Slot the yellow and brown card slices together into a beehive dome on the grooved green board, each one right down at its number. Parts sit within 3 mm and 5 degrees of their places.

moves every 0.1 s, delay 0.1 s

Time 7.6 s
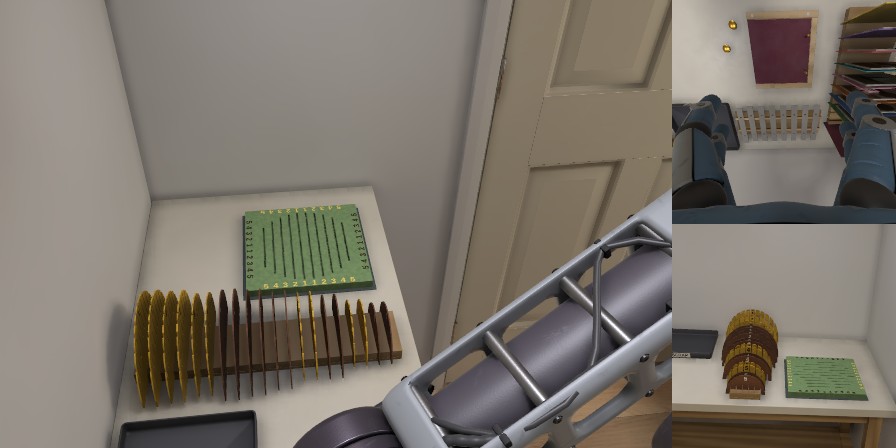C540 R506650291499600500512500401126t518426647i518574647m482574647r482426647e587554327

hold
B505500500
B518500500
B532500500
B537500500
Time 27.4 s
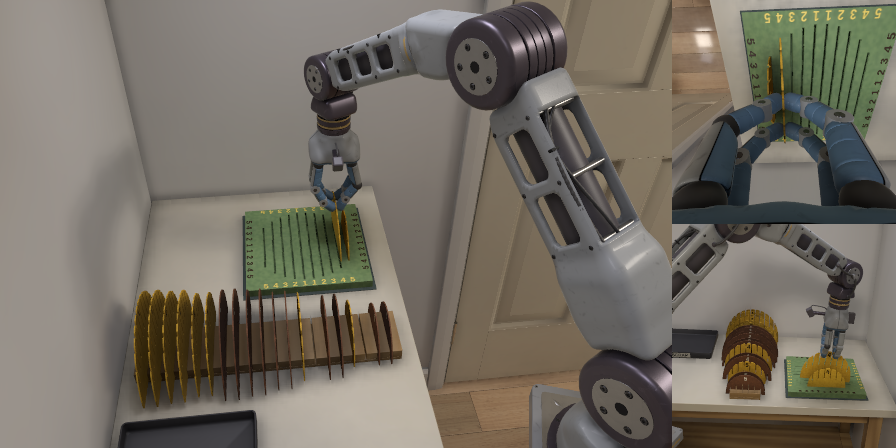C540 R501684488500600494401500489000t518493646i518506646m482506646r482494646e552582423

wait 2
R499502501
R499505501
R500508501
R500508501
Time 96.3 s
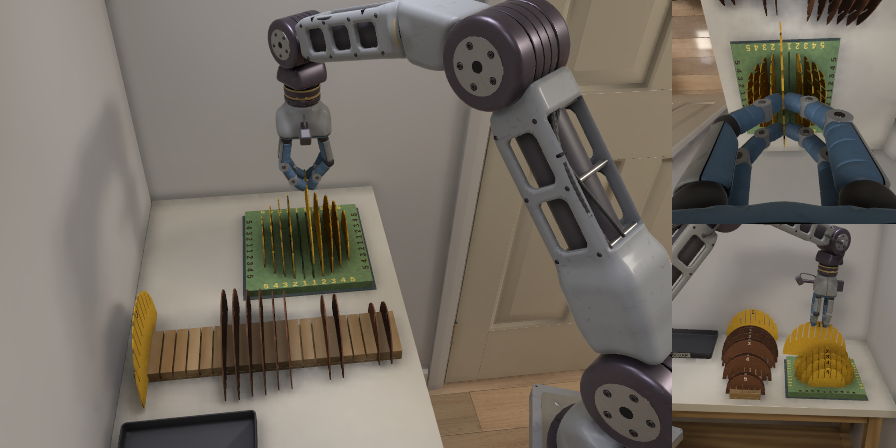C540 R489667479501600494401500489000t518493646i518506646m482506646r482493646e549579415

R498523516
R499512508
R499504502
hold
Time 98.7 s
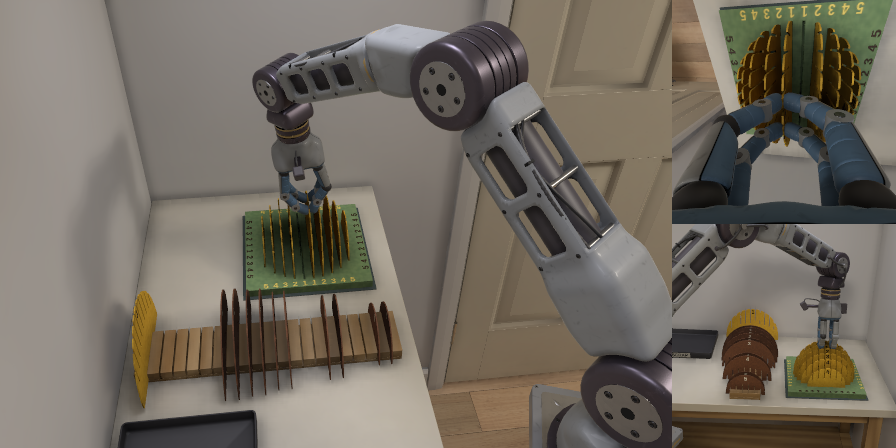C540 R488684485513599502402513488000t518493646i518506645m482506646r482493646e541587420

R500498500
R499488499i500501500m500501500
R496475497t500499500i500501500m500501500r500500499
R489469488t500498500i500502500m500502500r500498500
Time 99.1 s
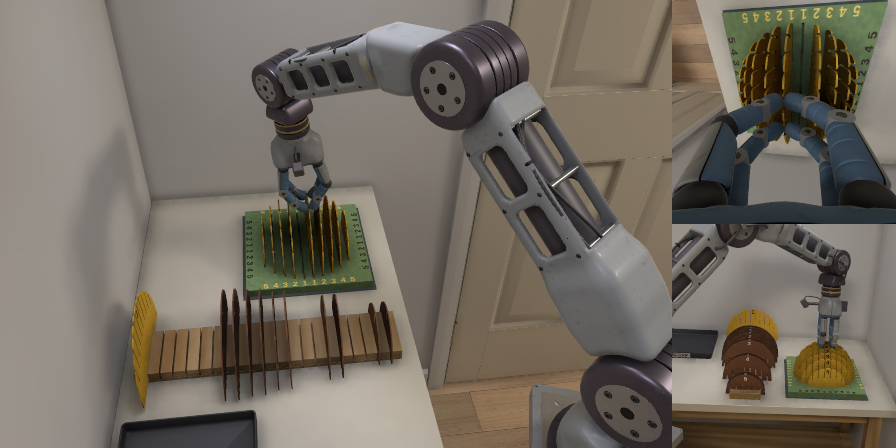C540 R488680485513599502402513488000t518492646i518508646m482508646r482491646e542587420

R480474479500500502500i500503500m500503500r500497500
R472485469500500504500t500498500m500503500
R467495463499500506500i500502500
R464501460499500507500
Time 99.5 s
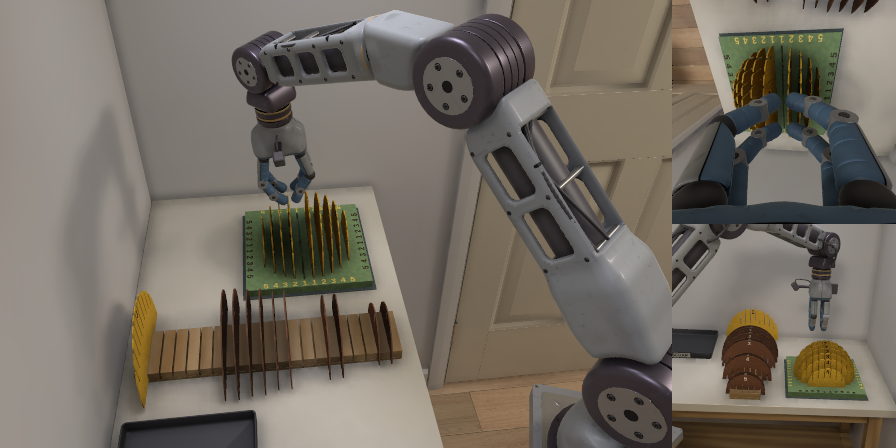C540 R479671474509600502401509488005t518489646i518510646m482510646r482489646e541583414

R463501460499500508500
R463502460499500508500
R464502460499500507500
R464502460498500507500
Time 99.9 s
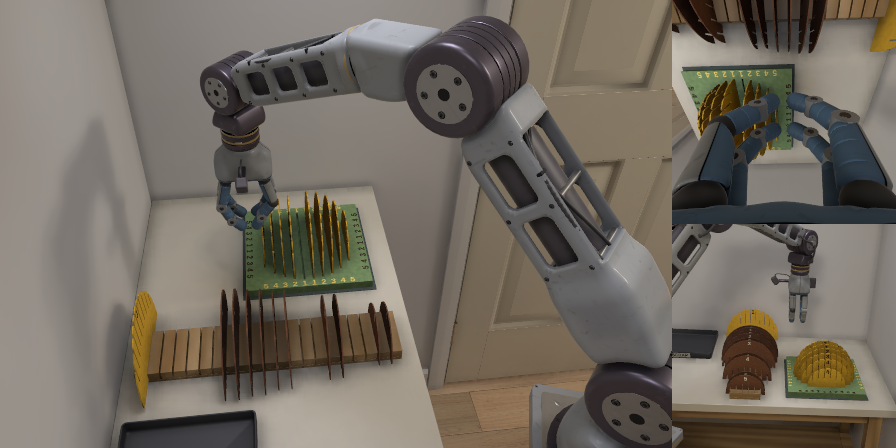C540 R463672457498600501401498488006t518489646i518511646m482511646r482489646e538580406

R464502460498500508500
R464502460499500508500m500501500
R464501460499500508500
R464502461499500508500
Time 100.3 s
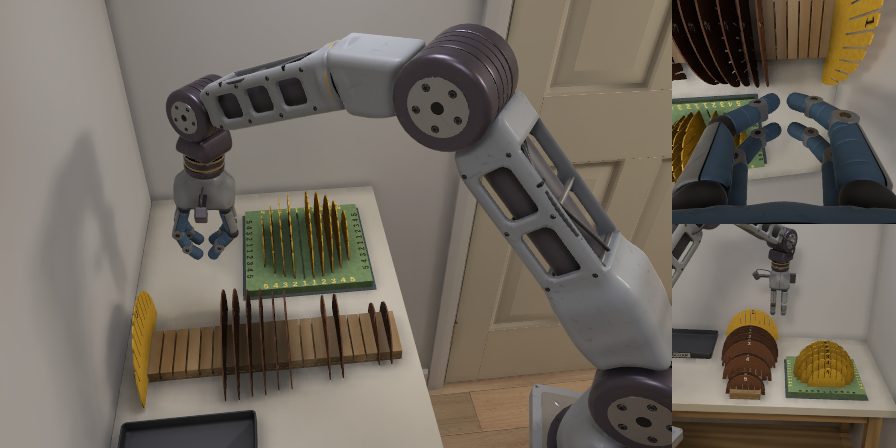C540 R447672439487599499402487488006t518489646i518511646m482511646r482489646e534580398

R464502461499500508500
R465503461499500506500
R467504464499500504500
R474508472499500503500
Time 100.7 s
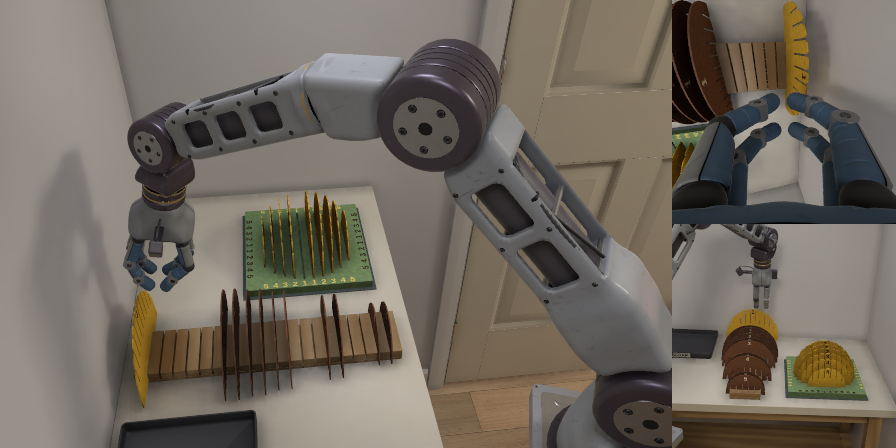C540 R431673422478597498403478489006t518489646i518511646m482512646r482489646e529581391

R483511481
R492507491
hold
R500499501
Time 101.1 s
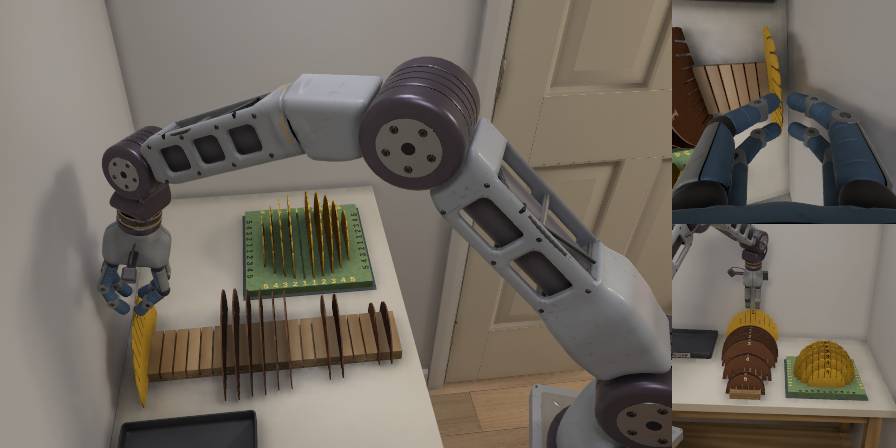C540 R425677415476597497404476489006t518489646i518511646m482512646r482489646e524584388

hold
hold
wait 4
R499508500
R498515500
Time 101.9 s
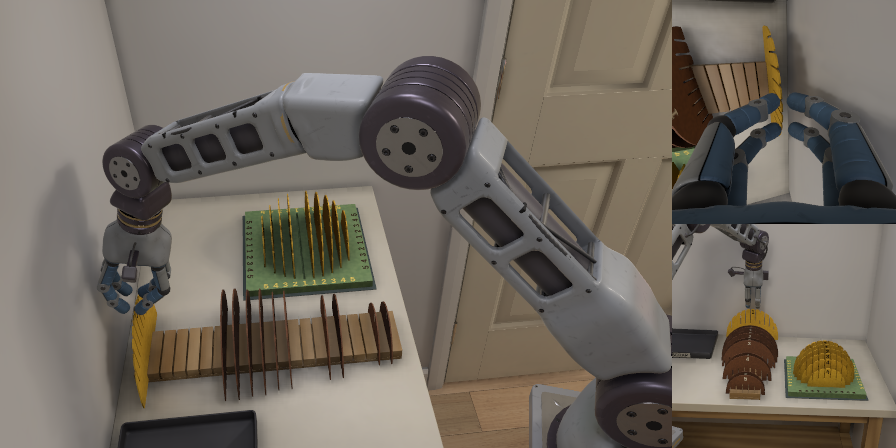C540 R425677416476597497404475489006t518489646i518511646m482512646r482489646e524584388

R499517500
R500512500
R500508500
hold
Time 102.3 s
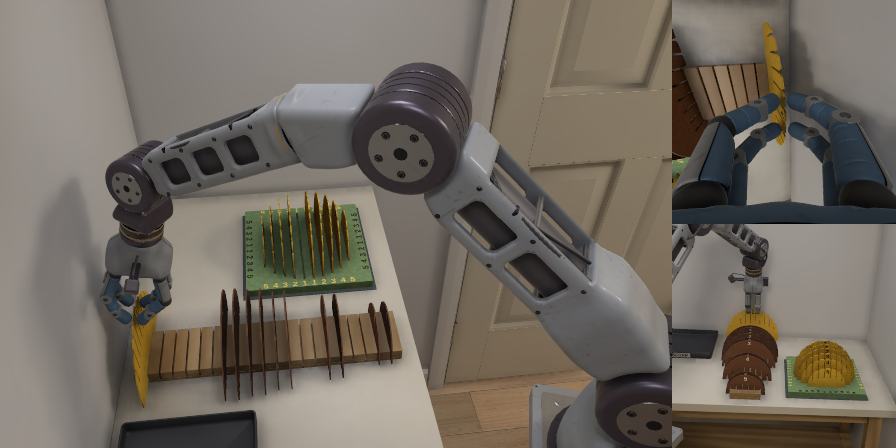C540 R424683416476597497404476489006t518489646i518511646m482512646r482489646e522586389

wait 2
Rt500503500i500498500m500497500r500503500
Rt500505500i500496500m500496500r500504500
hold
Rt500505500i500496500m500496500r500504500
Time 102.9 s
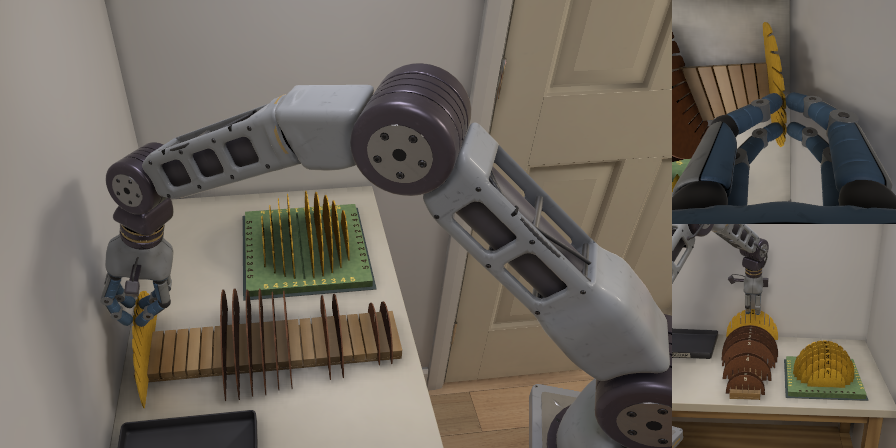C540 R424683416476597497404476489001t518492647i518509646m482510646r482491646e522587389

Rt500499500i500501500m500496500r500504500
Rt500504498i500495498m500495498r500505498
R499499499501500496500t500508496i500488495m500489495r500510495
R498496499501500490500t500512494i500483492m500484492r500515492
R497495499502500485500m500485492r500515492
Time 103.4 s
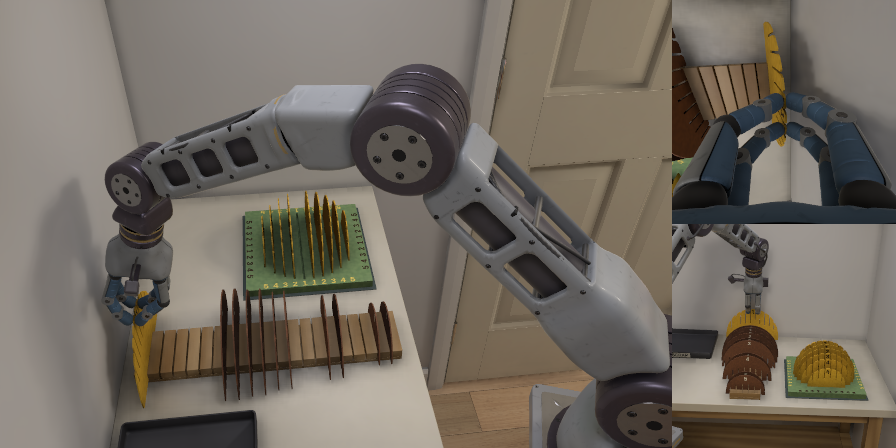C540 R424683416478597497403478489000t518493646i518508646m482508647r482493646e521587388

R497495500502500484500
R498492500502500487500
R499486501i500486493
R499485500
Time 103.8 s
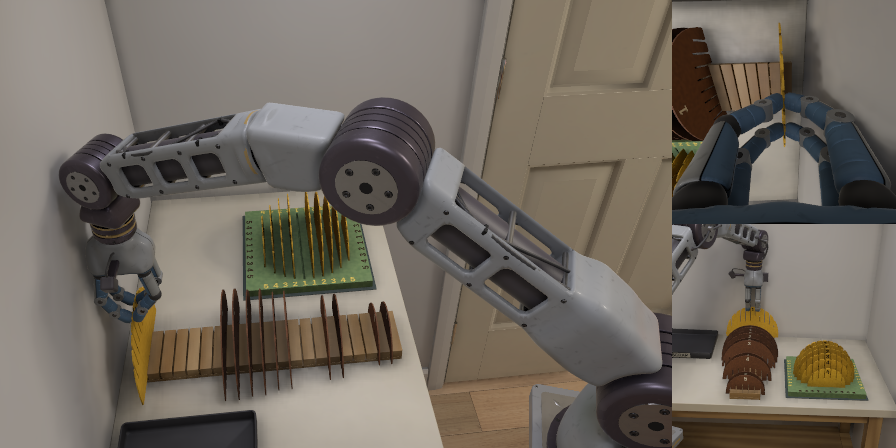C540 R424681416499600500401499488000t518494646i518507646m482507646r482494646e513597388

R499490499
hold
hold
R500487500
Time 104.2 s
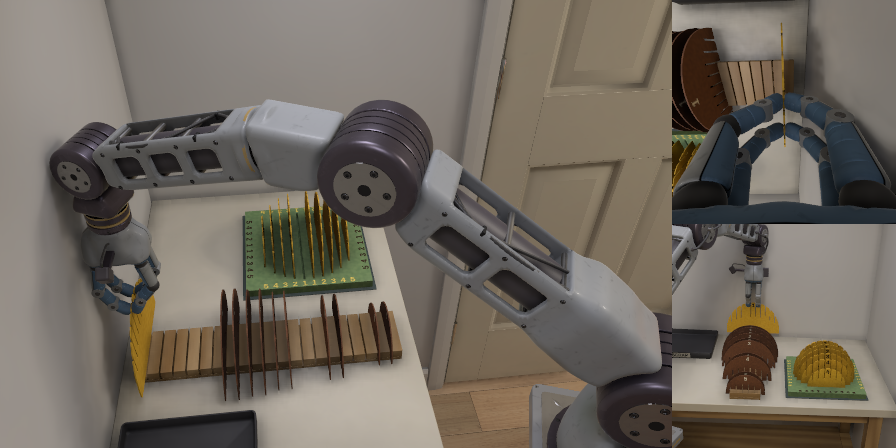C540 R424677416500600500401500488000t518494646i518507646m482506646r482494646e513597388

R504473502
R515464507
R528465511499500500500
R538468515
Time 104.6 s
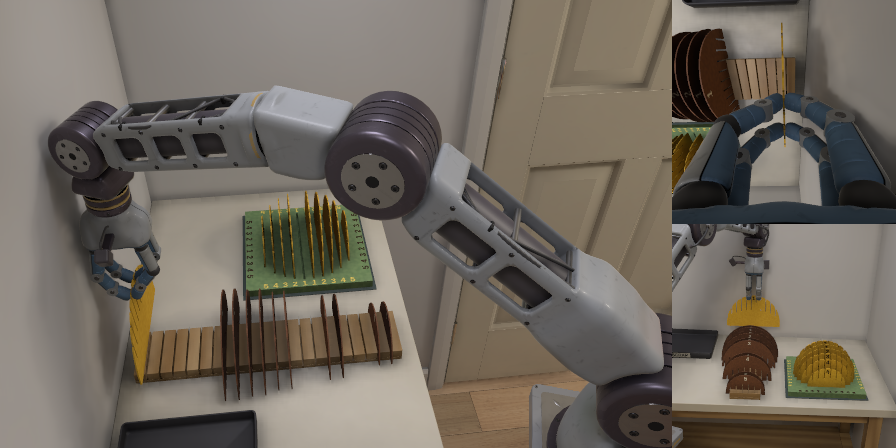C540 R427668417500600500401500488000t518494646i518507646m482507645r482494646e516593388

R543475518499500499500
R546481520499500499500
R548485520
R549486519499500500500
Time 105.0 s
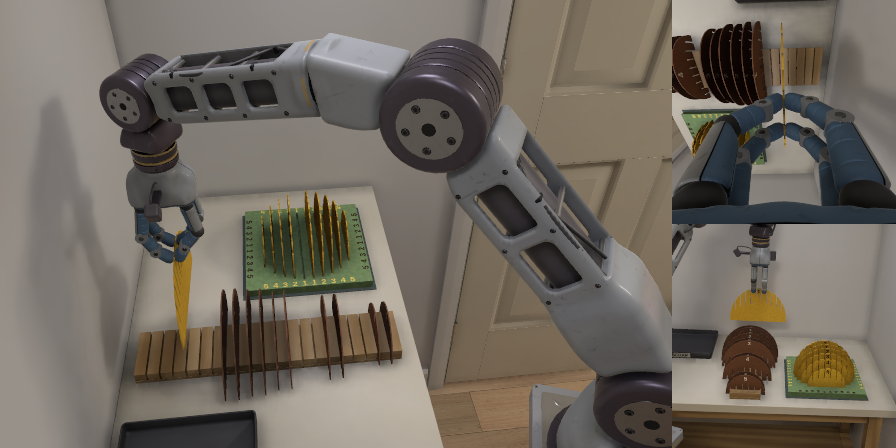C540 R445656424500600499401500488000t518494646i518507646m482507645r482494646e531578389

R549487520
R548489522499500499500
R547491524499500499500
R544496528499500499500
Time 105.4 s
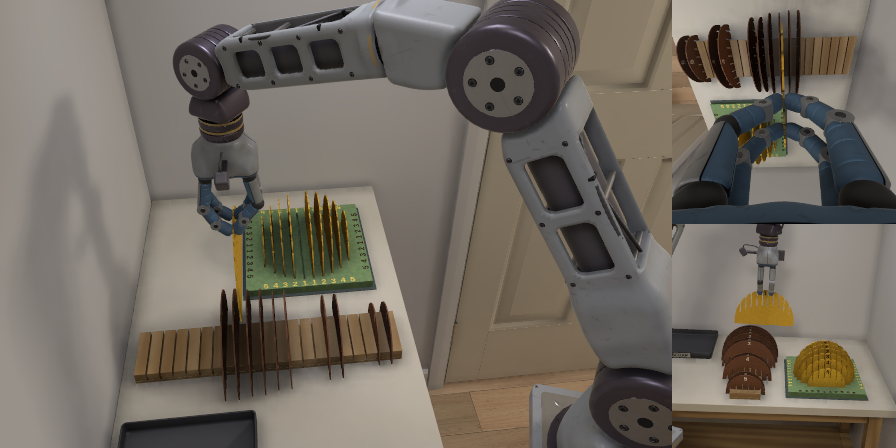C540 R466651433500600498401499488000t518494646i518507646m482507645r482494646e547568390

R540502533499500499500
R531510539499500499500
R523516543499500500500
R513524544499500500500
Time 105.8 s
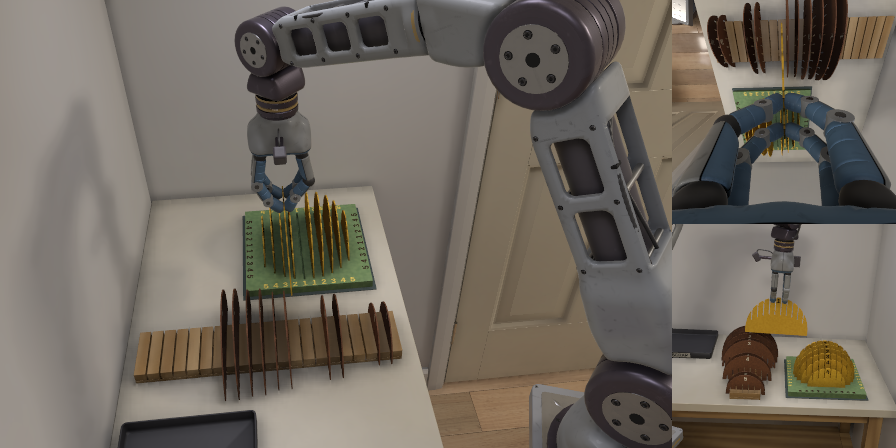C540 R483651447500600496401500488000t518494646i518507646m482507645r482494646e555565394

R506528544499500499500
R499531544
R496531543500500500500
R495531542
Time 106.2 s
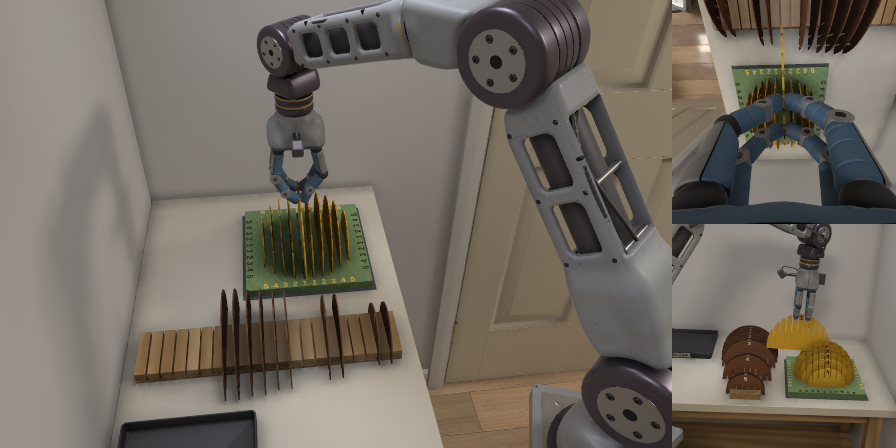C540 R486663466501600494401500488000t518494646i518507646m482507645r482494646e550573407

R496529539500500500500
R496524532
R497517523
R498509512m500487494
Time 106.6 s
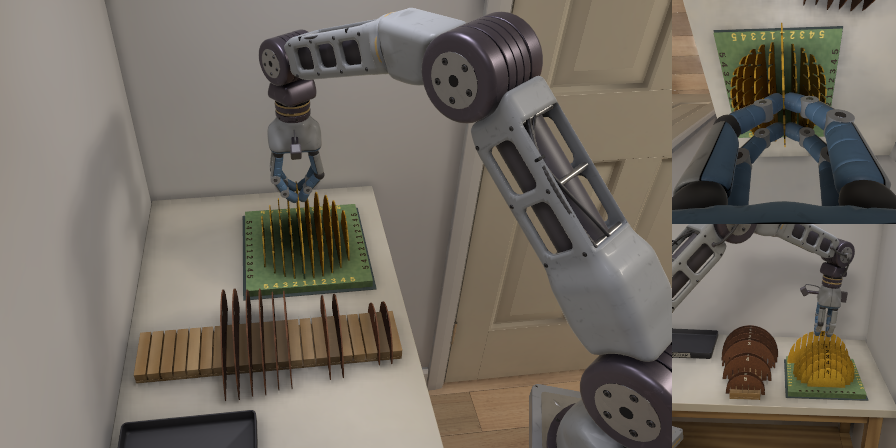C540 R484675483501600493401500488000t518494646i518507646m482507645r482494646e544585420

R500503504
hold
hold
R499502499
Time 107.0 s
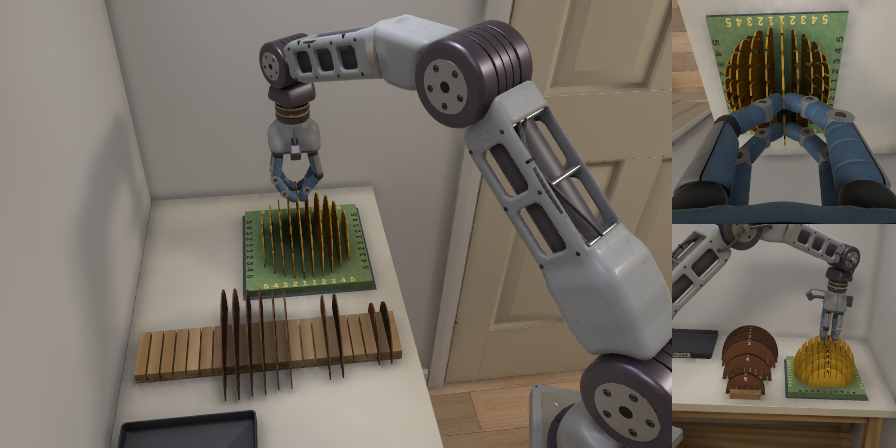C540 R484677486501600494401500488000t518494646i518507646m482507646r482494646e543588422

R499504499
R499507499
R500508500
R500508502
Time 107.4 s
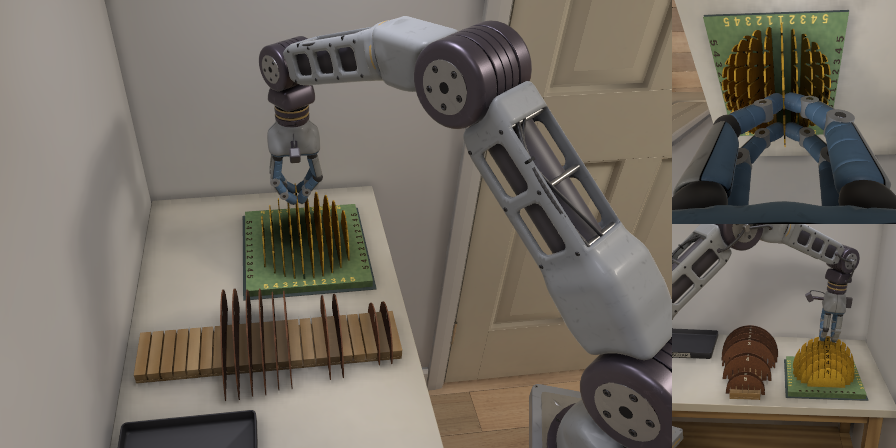C540 R483679486501600494401500488000t518494646i518507646m482507646r482494646e543588422

R500507504
R501506502502500500500
R502505498504500501500
R502503495504500501500
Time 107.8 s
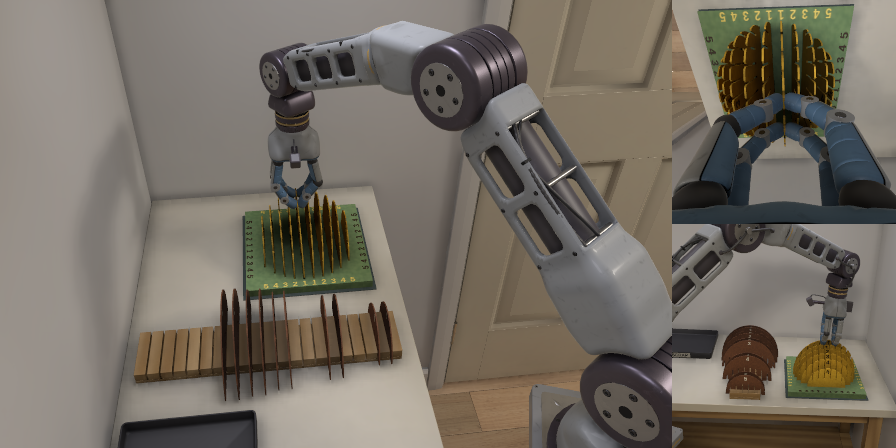C540 R484682487501600495401500488000t518494646i518507645m482507646r482494646e542589423

R502502494503500500500
R501501496
R501501498501500500500
hold
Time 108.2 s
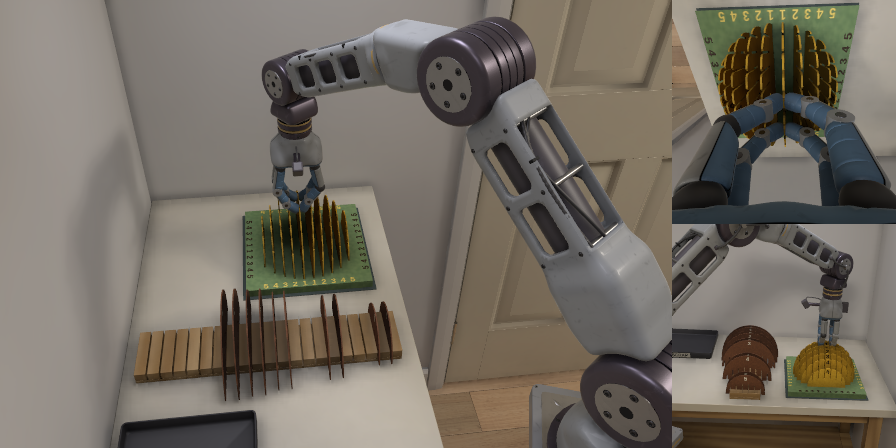C540 R484683485500600499401500488000t518494646i518507645m482507646r482494646e543586421

hold
Rt500508496i500490495m500490495r500511494
Rt500503499i500496499m500497499r500504499
Rt500499500i500501500m500501500r500499500
R500500500
Rt500499500r500499500
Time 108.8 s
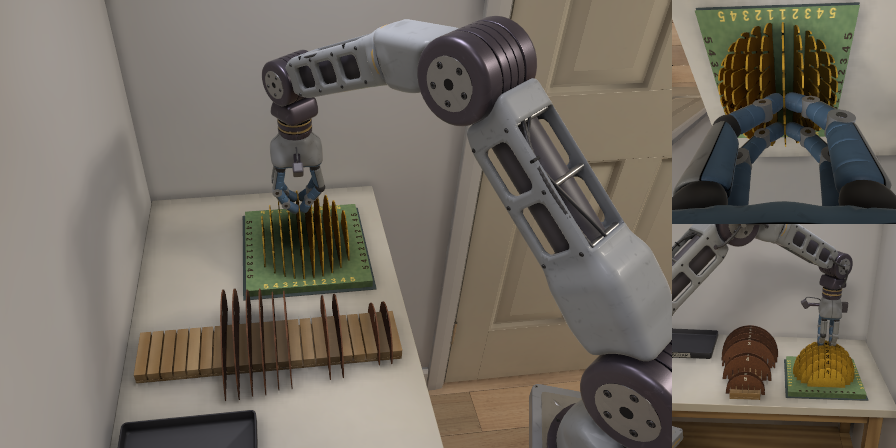C540 R484683485500600499401500488000t518493646i518508646m482508646r482493646e544586420

Rt500499500i500500499m500501500r500498500
hold
Rr500498500
R500499500
R500494500r500497500
R500489500
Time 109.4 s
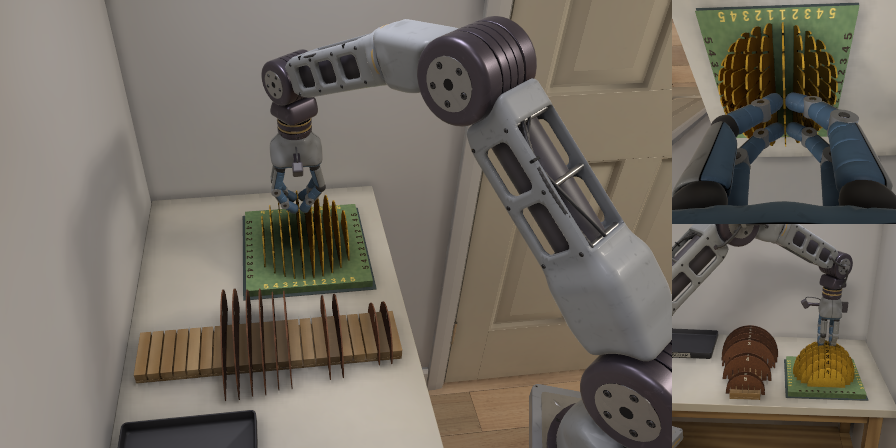C540 R484682485500600499401500488002t518492646i518509645m482510646r482492646e544586420

R502487500500500499500
R504490501501500498500t500499500i500500501r500499501
R505496501501500497500t500498500i500501501
R505502500m500501500
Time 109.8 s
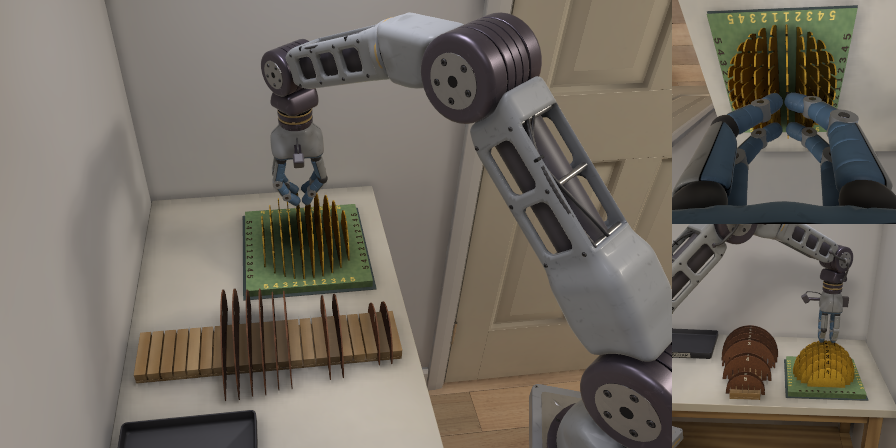C540 R486678485502600500401502488002t518491646i518509646m482510646r482490646e544584419

R503505500500500498500
R501504500
R500505500
R500504500i500501501m500501501
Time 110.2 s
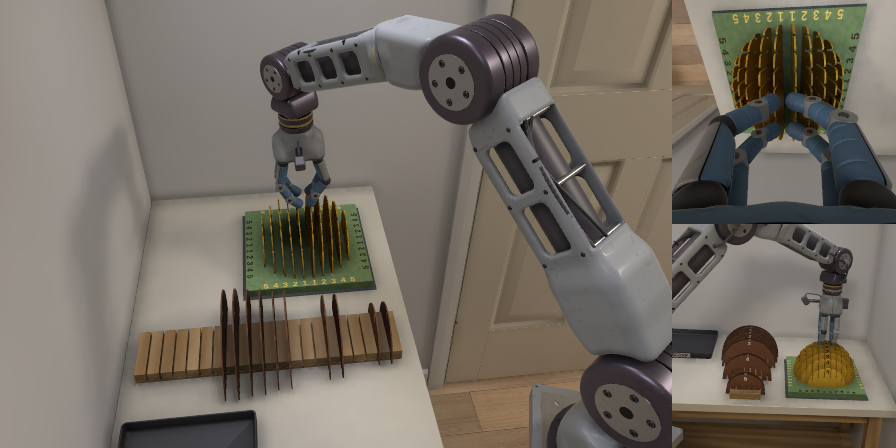C540 R487680485505600500401505488004t518490646i518510646m482510646r482490647e544585419

R500504500
Rr500498500
Rr500498501
Ri500502500m500502501
R500502500t500499500i500503500m500503501r500496501
R500501500m500504501
R500497500i500503501r500495501
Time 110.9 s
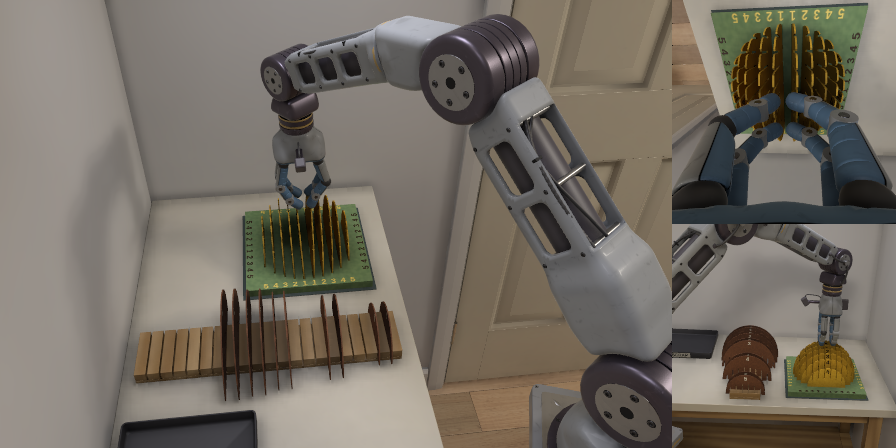C540 R487680485504600500401504488006t518489647i518510646m482510646r482490646e544585420

R501487499i500503501m500504501
R502477497i500501501
R507472490500500501500i500499500m500499500r500501500
R512473481500500502500
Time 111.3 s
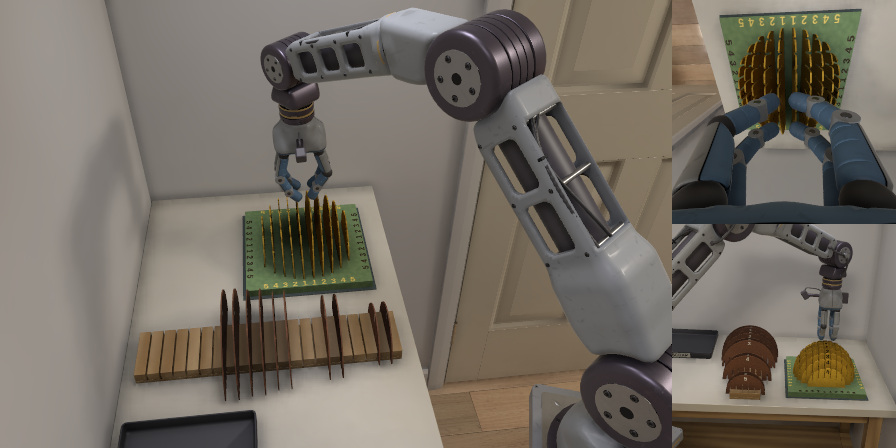C540 R487674484504600500401504488009t518488646i518513647m482513647r482486647e545583418

R519482471500500504500r500502500
R523496464499500506500
R526507460499500507500
R527514460498500508500
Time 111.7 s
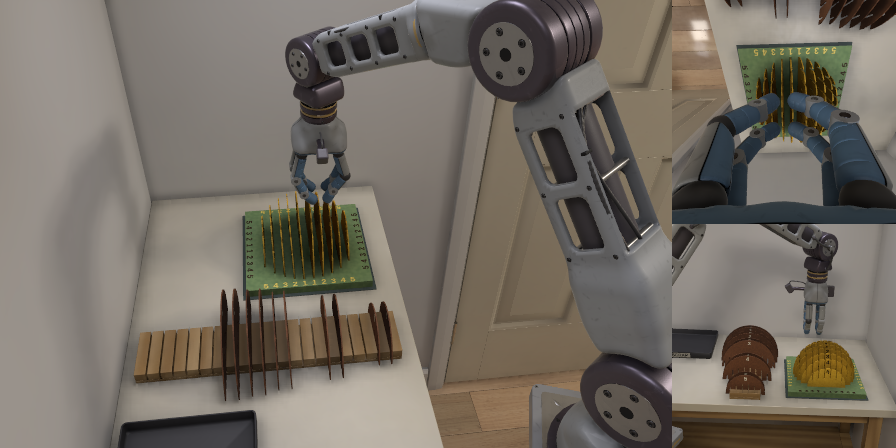C540 R496668471497600500401497488007t518488646i518512647m482512647r482488647e555571408

R527517460498500508500
R526518461499500508500
R526519461499500508500
R526519461498500507500
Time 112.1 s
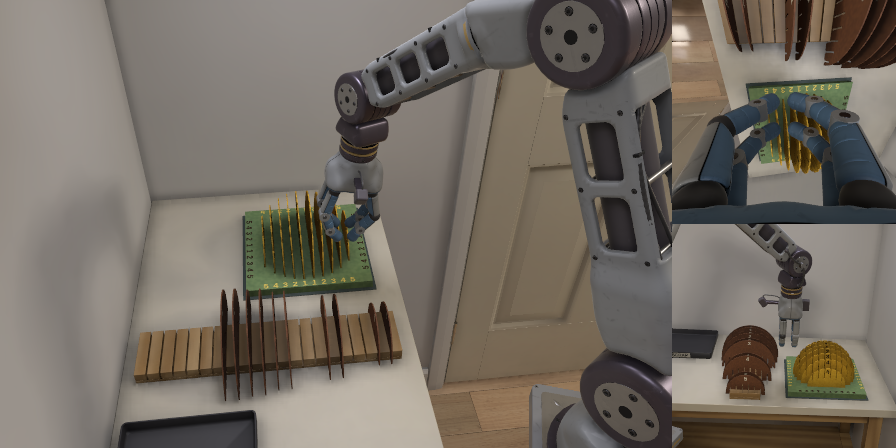C540 R507676454485599499402485488007t518488646i518512647m482512647r482488647e566562397

R526519461498500507500
R525520461499500507500
R524520463499500507500
R522520467499500505500
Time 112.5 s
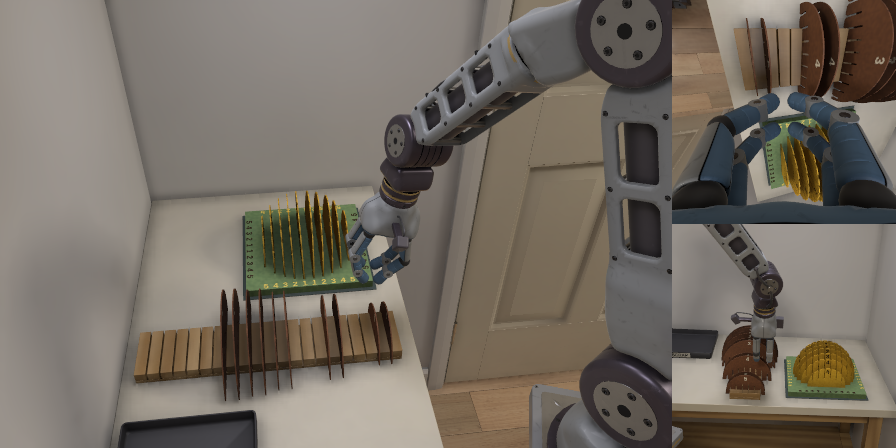C540 R517684437474597497404474489007t518488646i518512647m482512647r482488647e575557389

R517518475
R511516483
R505509491
hold
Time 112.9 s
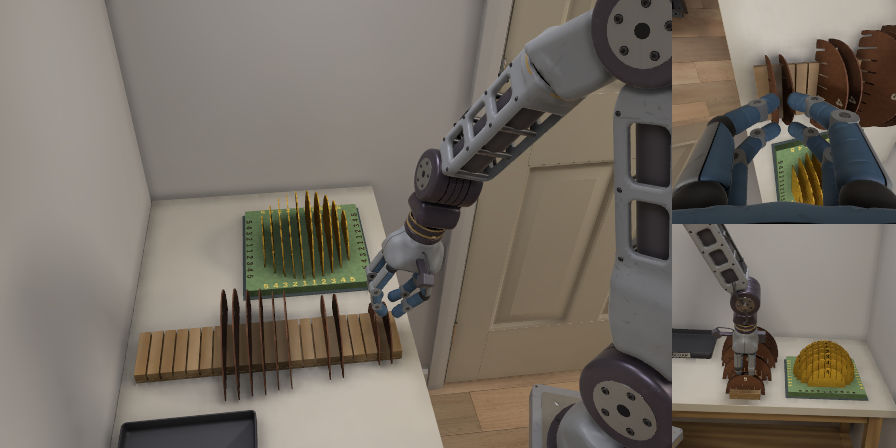C540 R524692427471596497405471489007t518488646i518512647m482512647r482488647e578556386

hold
hold
R500509502
R500516503
R500517502
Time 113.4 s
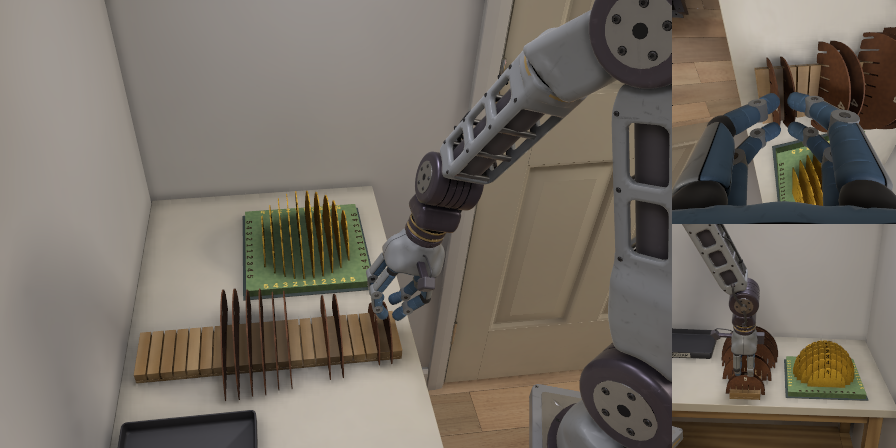C540 R524693427471596497405471489007t518488646i518512647m482512647r482488647e576556387

R501511501
R500508500
R500504500
hold
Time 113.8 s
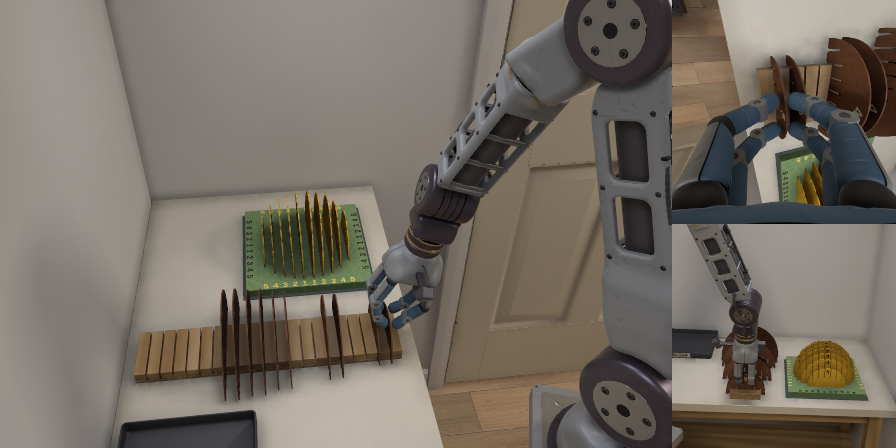C540 R524699428471596496405471489007t518488646i518511647m482511647r482488647e573558392

Ri500501500m500501500
R499501500
hold
Rt500501500i500500501m500499500r500502500
Rt500505500i500497501m500496501r500505500
Ri500496501r500505500
Rt500505500i500495500m500496500r500506500
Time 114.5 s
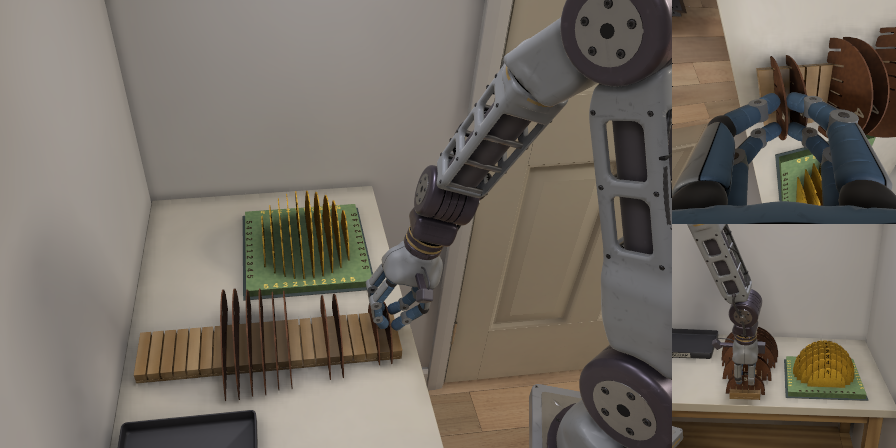C540 R524699428471596496405471489004t518490647i518510646m482510646r482490647e573558392

Rt500501500i500498499r500502499
Rt500505498i500492496m500491496r500508496
R500500500t500509495i500486492m500485492r500513493
R499498500501500494500t500511494i500483491m500483491r500516492
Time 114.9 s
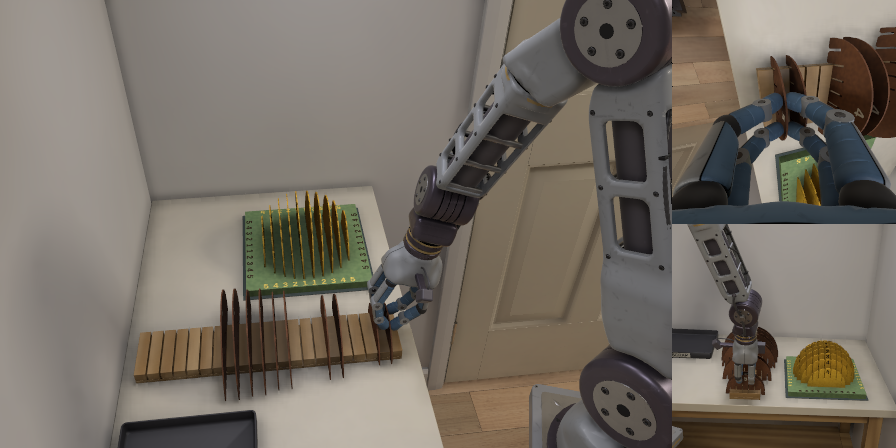C540 R524699428471596496405471489000t518492647i518508647m482508647r482492647e573558392

R498496499501500488500i500484492
R497495499502500484500
R497495501502500481500
R498492501502500484500i500485493
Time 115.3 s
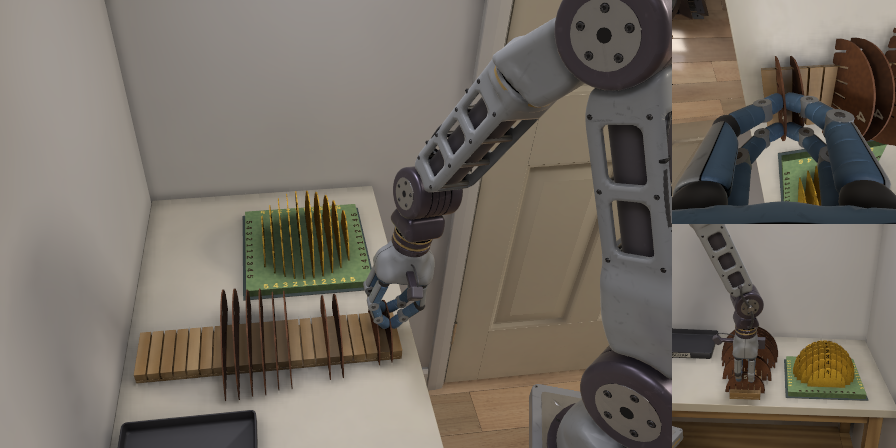C540 R524698428486599498402486488000t518493646i518506646m482506646r482493646e570558390

R500486501502500492500
R501485501
R500492500
hold
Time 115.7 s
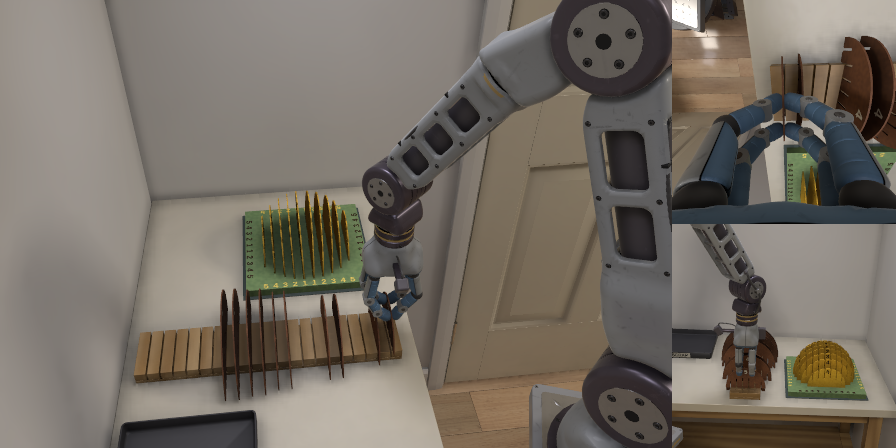C540 R524693428500600500401500488000t518493646i518506646m482506646r482493646e569558387

hold
hold
hold
hold
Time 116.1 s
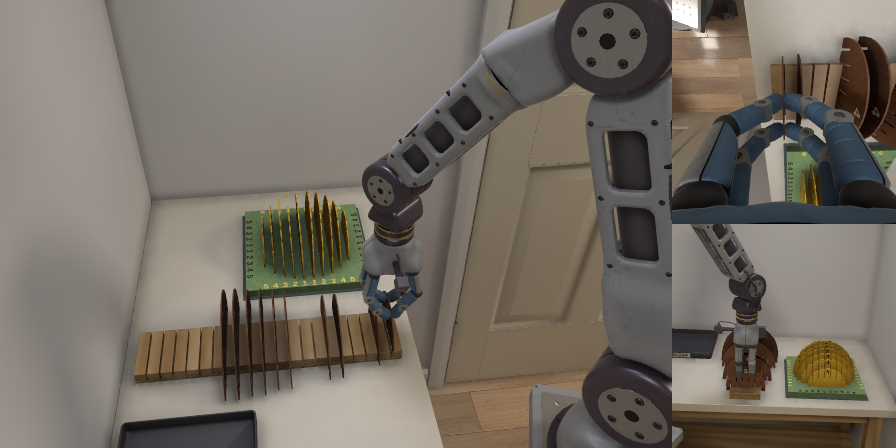C540 R524692428500600500401500488000t518493646i518506646m482506646r482493646e569558387

R499491509500506500500
R498481518500511500500
R497475525500515500500
R496473529499517499500
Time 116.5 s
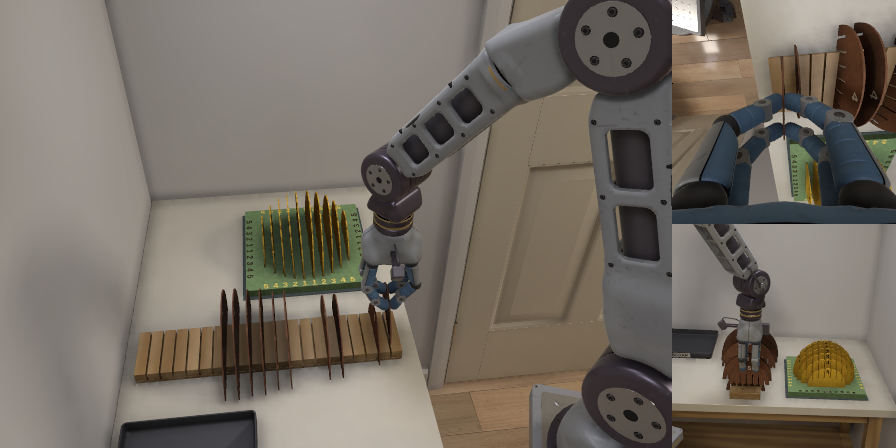C540 R523689431500600500400500496000t518493646i518506646m482506646r482493646e571557387

R496473533499518499500
R495474534500519500500
R493476535500519500500
R491479536500518499500
